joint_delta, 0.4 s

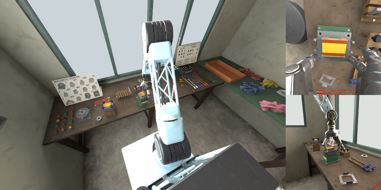R joints 11 39 -5 112 6 28 -18, 654 -164 116, 2 -1 -100, 100 -4 2, 90, tips 0 -59 176, 30 96 176, 0 54 178, -30 102 174. Torso joints 557. Camera 11 171 925, 59 -27 -76, -42 -91 0

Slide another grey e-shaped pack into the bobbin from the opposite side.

R490499498503502500507485t500516500i500500500m500477498r500506496
